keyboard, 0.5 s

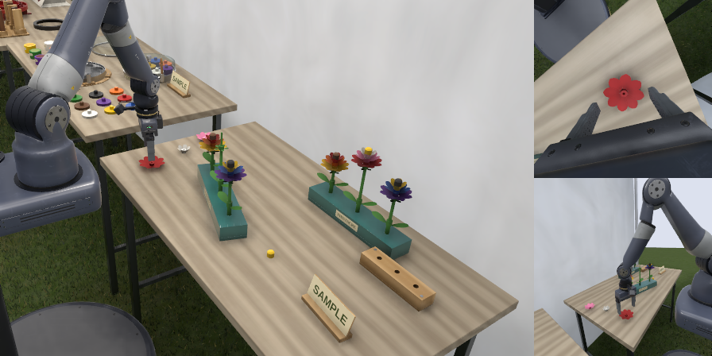R -324 817 1505, 1 100 0, -31 0 95, 88. Base. Camera 876, 3 51 86, 100 -6 0

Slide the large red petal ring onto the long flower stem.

> f1 w1
